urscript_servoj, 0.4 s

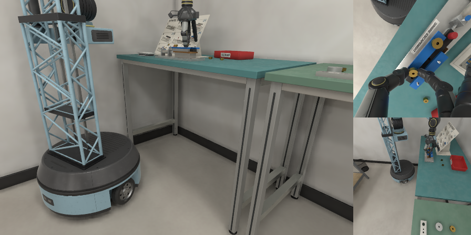R joints 85 28 31 116 -21 41 -56, 349 -495 948, 0 0 -100, 97 26 0, 18, tips 0 -19 177, 30 126 155, 0 22 180, -30 126 155. Torso joints 480. Base. Camera -734 -1065 951, 81 47 -35, 50 -86 1
servoj([1.4872, 0.4892, 0.5439, 2.0260, -0.3743, 0.7220, -0.9694])
rq_move(226)
set_thumb([0.000, -0.019, 0.177])
set_index([0.030, 0.126, 0.155])
set_middle([0.000, 0.022, 0.180])
set_ring([-0.030, 0.126, 0.155])
set_torso([0.480])
set_base([0.000, 0.000, 0.0000])

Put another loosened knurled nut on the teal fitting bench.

servoj([1.4913, 0.4811, 0.5483, 2.0220, -0.3663, 0.7340, -0.9759])
rq_move(251)
set_thumb([0.000, -0.006, 0.172])
set_index([0.030, 0.127, 0.155])
set_middle([0.000, 0.001, 0.172])
